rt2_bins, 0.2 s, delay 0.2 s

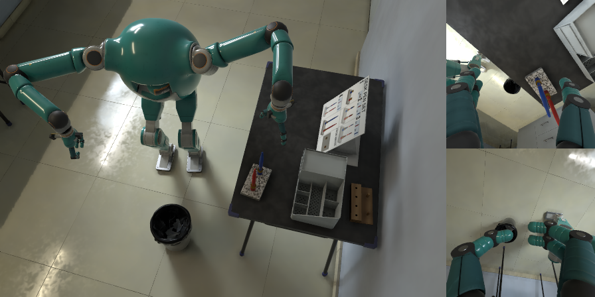R 425 -303 766, 0 0 -100, -99 -13 0, 21, tips 0 -20 129, 12 19 130, -12 18 130. L 369 536 935, -2 -4 -100, 85 53 -4, 126, tips 0 76 145, 12 -74 146, -12 -74 147. Base. Camera 1233 431 2178, -52 -6 -85, -8 100 -2

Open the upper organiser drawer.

0 128 128 128 128 128 128 212 128 128 128 128 128 128 128 128 128 147 138 114 128 130 191 0 128 128 128 128 128 128 128 128 128 128 128 128
